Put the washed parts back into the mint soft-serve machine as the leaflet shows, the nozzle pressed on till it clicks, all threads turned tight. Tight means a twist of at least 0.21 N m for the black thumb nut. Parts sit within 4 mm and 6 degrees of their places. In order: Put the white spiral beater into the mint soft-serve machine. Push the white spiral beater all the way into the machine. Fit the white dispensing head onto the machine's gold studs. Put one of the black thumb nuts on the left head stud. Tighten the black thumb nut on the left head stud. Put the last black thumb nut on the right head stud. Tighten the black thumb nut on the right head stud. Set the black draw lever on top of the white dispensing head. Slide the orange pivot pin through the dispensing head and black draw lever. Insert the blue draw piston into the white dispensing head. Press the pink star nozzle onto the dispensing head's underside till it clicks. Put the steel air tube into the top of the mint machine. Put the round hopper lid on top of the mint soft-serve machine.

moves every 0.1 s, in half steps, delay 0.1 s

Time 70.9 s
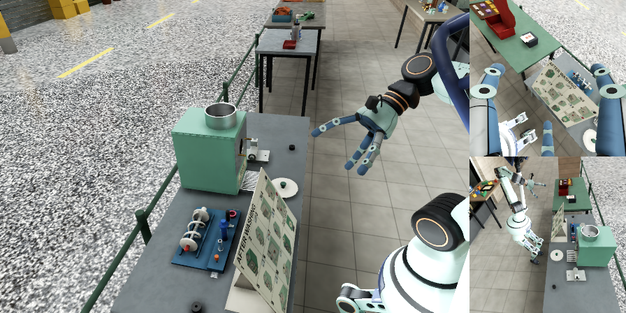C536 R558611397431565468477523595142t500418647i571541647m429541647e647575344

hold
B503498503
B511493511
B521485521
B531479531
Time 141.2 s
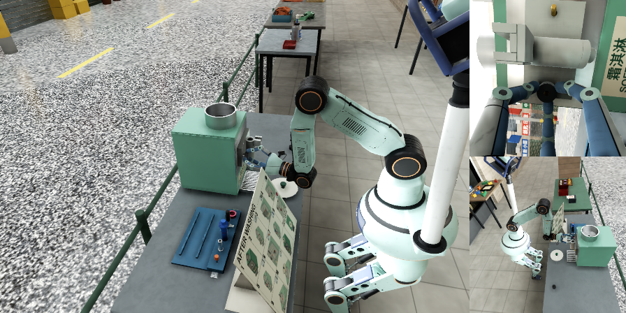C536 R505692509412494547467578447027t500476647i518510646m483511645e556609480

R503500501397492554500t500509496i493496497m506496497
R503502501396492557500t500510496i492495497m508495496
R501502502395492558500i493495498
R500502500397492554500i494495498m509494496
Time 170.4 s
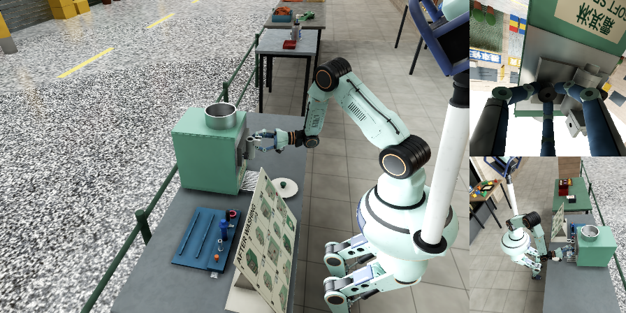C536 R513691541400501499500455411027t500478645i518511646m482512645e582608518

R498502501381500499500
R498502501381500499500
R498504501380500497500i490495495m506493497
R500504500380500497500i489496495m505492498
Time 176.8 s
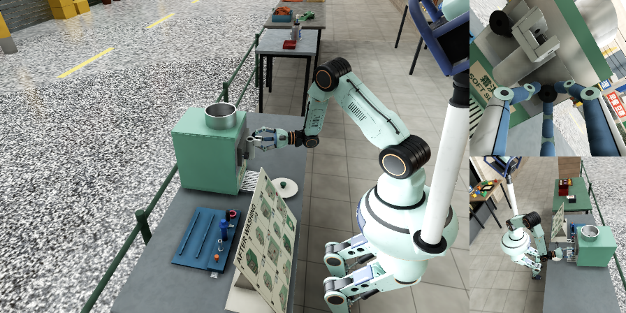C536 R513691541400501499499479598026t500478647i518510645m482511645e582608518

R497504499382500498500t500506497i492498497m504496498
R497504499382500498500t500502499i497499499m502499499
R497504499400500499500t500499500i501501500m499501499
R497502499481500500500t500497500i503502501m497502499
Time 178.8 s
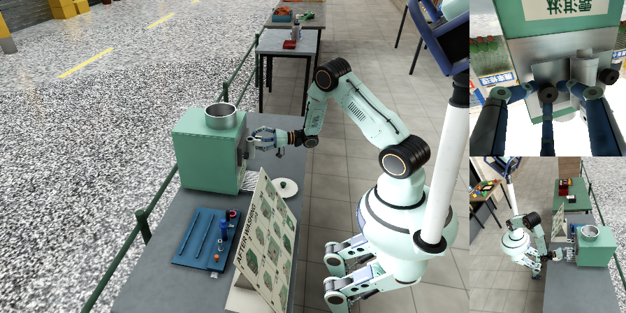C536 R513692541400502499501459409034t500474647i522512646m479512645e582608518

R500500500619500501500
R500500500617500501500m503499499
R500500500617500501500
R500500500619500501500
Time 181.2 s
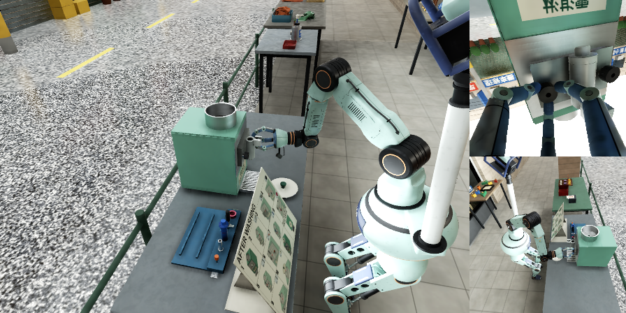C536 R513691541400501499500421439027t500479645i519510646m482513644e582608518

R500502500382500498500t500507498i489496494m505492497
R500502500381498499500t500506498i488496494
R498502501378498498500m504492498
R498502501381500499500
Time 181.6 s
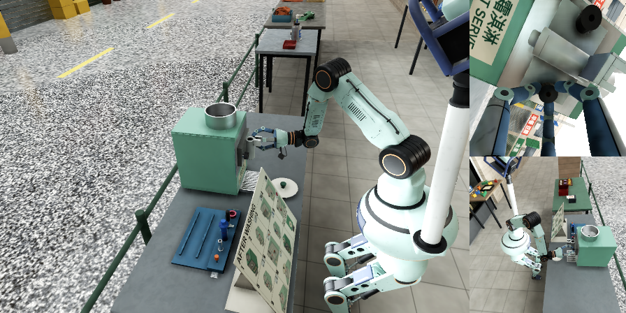C536 R513691541400501499499403523026t500479646i519510646m483512643e582608518

R498502501381500499500m504493499
R498502501382498498500
R498502501382498498500
R498502501381500499500
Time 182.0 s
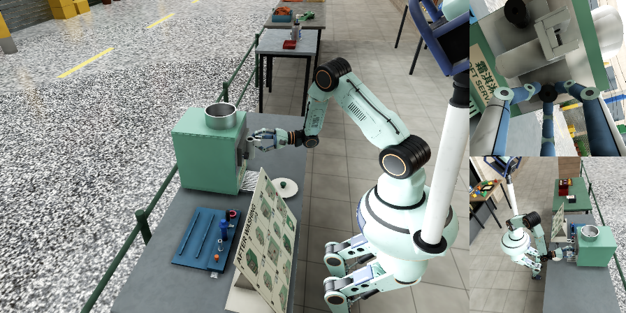C536 R513691541400501499498457590026t500478646i519510645m482511644e582608518

R498502501381500499500
R497504499380500497500t500506498i492498498m504496499
R497504499381500499500t500502499i498499499m502499499
R497502499400500499500t500499500i501501501m500501500
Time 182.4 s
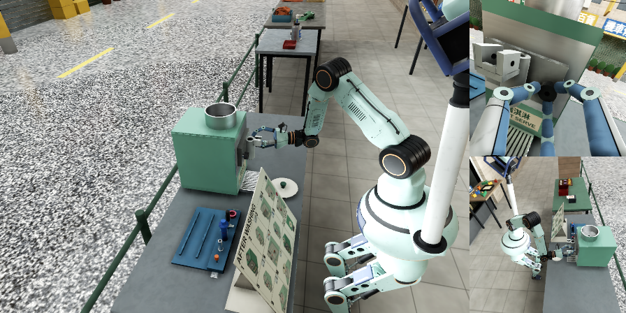C536 R513691541400501499500543590027t500478647i519509645m481510645e582608518

R496502500478500499500t500497500i503502501m498502500
R496502500567500500500m497502500
R496500500609498500500
R498500501619498501500m500500499
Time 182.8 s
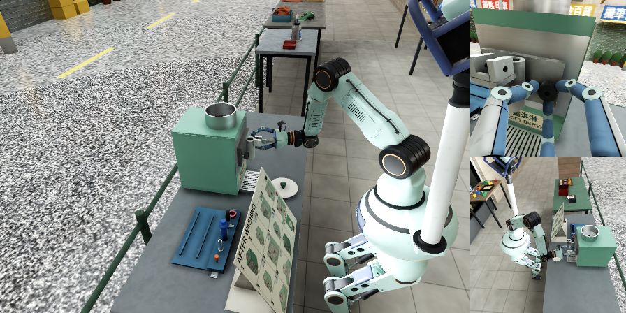C536 R513692541400501499499517599033t500475647i522512646m479512645e582608518

R500500500619500501500
R500500500617500501500
R500500500617500501500i500500499
R500500500619498501500
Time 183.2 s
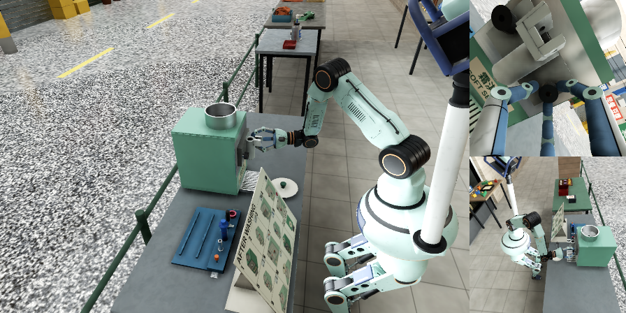C536 R512692541400501499498443582033t500475647i522512646m480512644e582608518

R500500500618498500500
R500500500617500501500
R502500499618500502500
R500500500619500501500
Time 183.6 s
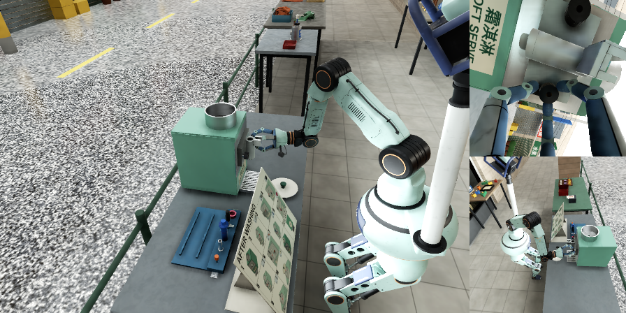C536 R513692541400501499499400496033t500475647i522512645m479512644e582608518

R500500500617500501500m501500500
R499500498617500501500
R500500500619500501500m502500500
R500500500619500501500
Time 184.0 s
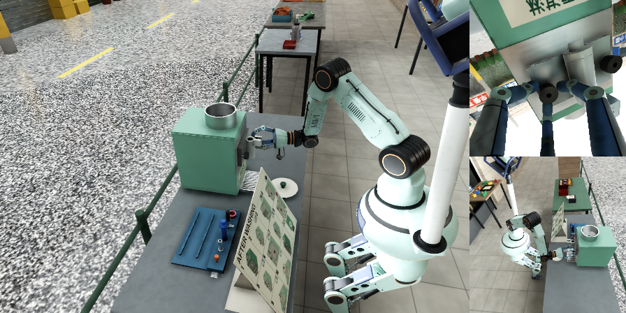C536 R513692541400501499500439421034t500475647i522512645m479512645e582608518

R500500500621500500500
R499500498618500500500m503499500
R499500498617498501500m503499499
R500500500618498502500m503499499
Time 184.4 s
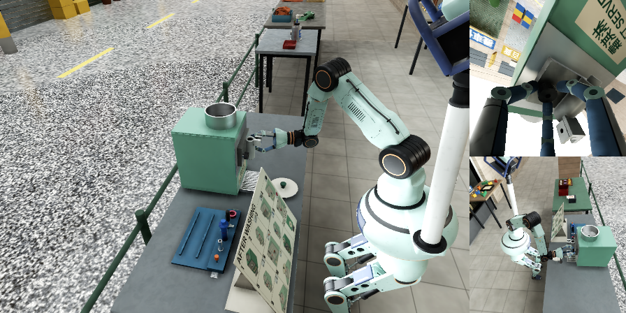C536 R512691541400502499502524403033t500475647i522512645m479511645e582608517

R501502502619500501500
R501502502618500500500t500504500i498500502m498502502
R500500500619500501500
R500500500610500502500t500502499m498502501
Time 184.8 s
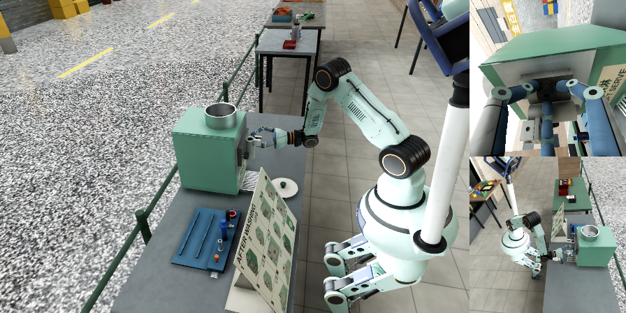C536 R513692541400502499502591458033t500476647i521512646m478512646e582608518

R500502500568500501500t500502499i499500500m501500500
R499500498526500501500t500505498i496497498m505497498
Rt500509497i492495496m510494496
Rt500510496i490494495m510494495
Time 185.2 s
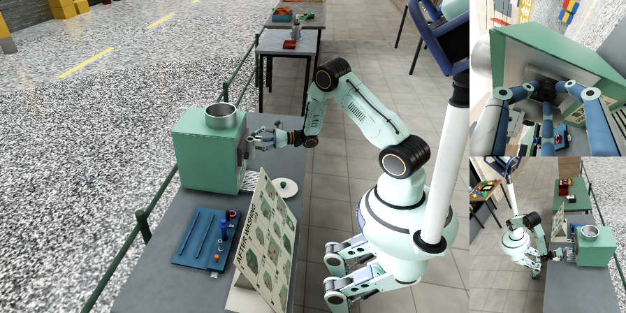C536 R512691541400501499501599488028t500477646i519511646m481511646e582608518

R500502500493500500500i492495496m508495496
R502502499453500500500t500510496i492495496
R502502499411500499500m508495497
R500502500392500499500
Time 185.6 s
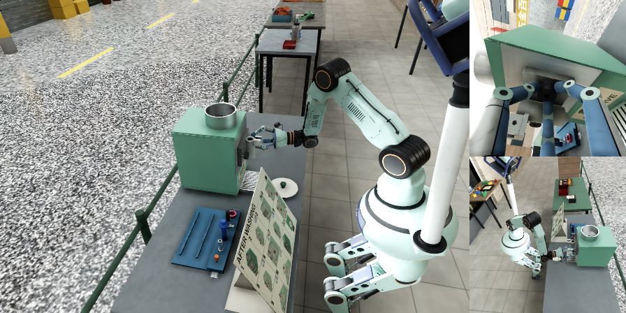C536 R512691541400501499501590457027t500478646i518510645m482512645e582608518

R500502500387500497500
R500502500387500497500
R500502500388500499500t500509497i492496497m508493496
R500502500390500498500
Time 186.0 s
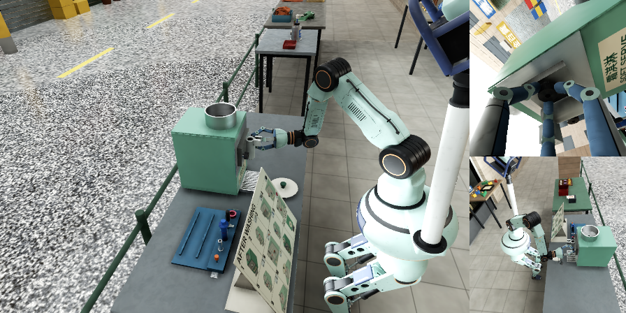C536 R513691541400501499501528404027t500479646i518510645m481512646e582608518

R500502500388498499500
R499502498390498498500
R499502498390500498500
R499502498390500498500t500507497i491495495m508492496
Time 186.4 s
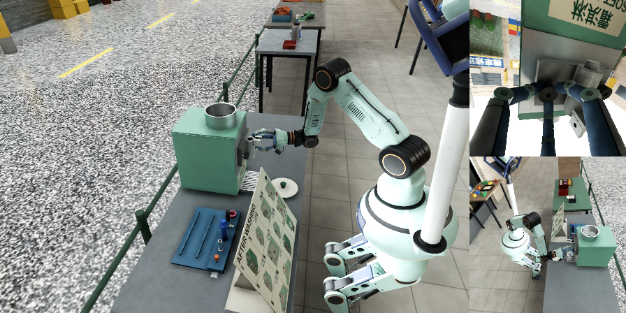C536 R513691541400501499500448415027t500479646i519511646m482512645e582608518

R498502501390500498500
R498502501390500498500
R498502501390500498500
R498502501390498498500i488496495m505492498
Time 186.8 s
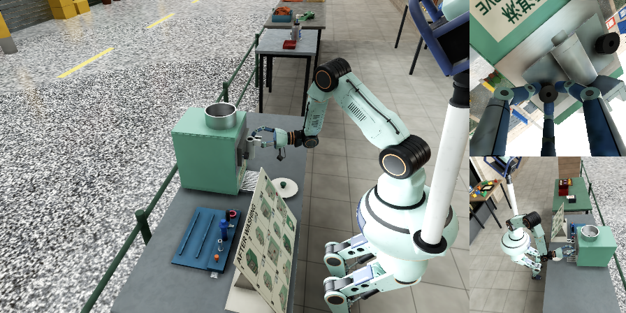C536 R513691541400501499499402481026t500479646i520510646m483512644e582608518

R498502501390498498500
R497502499390500498500
R497502499390500498500m504492498
R498502501390500498500
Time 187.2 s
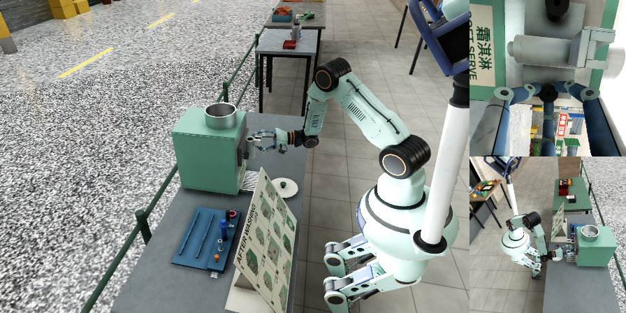C536 R513691541400501499499419559026t500479646i519511646m483512644e582608518

R498502501387500497500
R498502501388500499500
R498502501388500499500t500506498i492498497m504495499
R498502501390498498500t500502499i497499499m502499499
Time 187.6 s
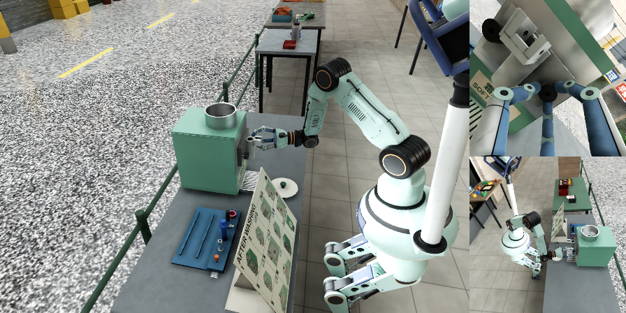C536 R513691541400501499499489599026t500478646i519510645m482510645e582608517

R497502499404498499500t500499500i501501501m500501500
R496502500483500499500t500497500i503502501m498502499
R496502500567500500500i503502501
R498500501608500501500
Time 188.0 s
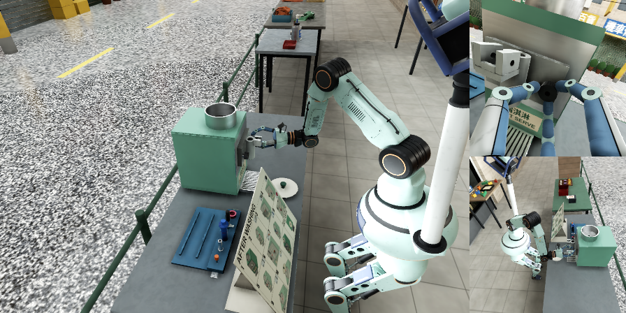C536 R512692541400502499499504600032t500476646i522512646m481512644e582608518

R498500501617500501500i501500500m500499500
R500500500617500501500t500498500i501501500m500500501
R500500500617498501500m498501501
R500500500619498501500t500498500m498501501
